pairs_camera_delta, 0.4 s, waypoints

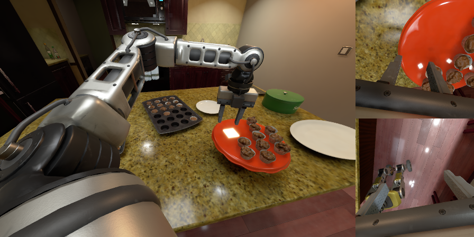R 429 145 -128, 0 81 58, 65 44 -62, 110. L 191 6 447, 0 81 58, 97 14 -19, 50. Base. Head 49 35. Camera 441, 0 -81 -58

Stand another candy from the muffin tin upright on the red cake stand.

R: position x=+0 y=+0 z=+0 | L: position x=-101 y=-45 z=+101 rotation rx=+0.0 ry=-0.1 rz=+0.2 | base forward=+0 left=+0 turn_left=+0.0
